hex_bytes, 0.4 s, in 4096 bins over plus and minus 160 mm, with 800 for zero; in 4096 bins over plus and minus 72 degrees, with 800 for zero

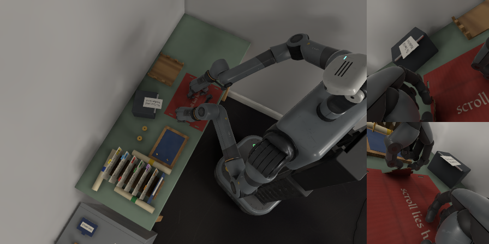R 56 1465 604, -7 99 -14, -97 -10 -23, 16, tips 17 24 107, 26 69 108, 6 44 75, -13 40 67. L -5 1437 477, 0 100 0, 98 0 -21, 2, tips 17 -33 107, 25 -60 109, 6 -44 74, -13 -40 66. Base. Camera 2267, -1 95 30, 100 1 0

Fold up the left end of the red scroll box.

800800800800800800D128008008008008008008008008008008008008F18468BE800800800F7D8008008008017F1808800800800800800800800800800
